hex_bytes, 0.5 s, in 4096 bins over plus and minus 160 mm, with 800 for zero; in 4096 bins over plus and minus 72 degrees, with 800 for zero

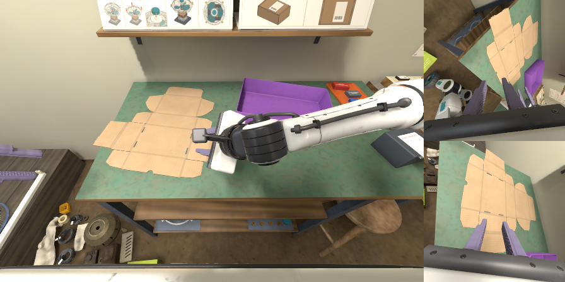R -27 392 304, -42 72 55, 24 -50 84, 40. L -399 320 186, 57 74 36, 33 -61 72, 40. Base. Head 0 52. Camera 514, 0 78 62, 100 0 0

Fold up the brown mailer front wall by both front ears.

7E47B38478236F8A66AF28E1893AD487574E9A9AF2800800800800800
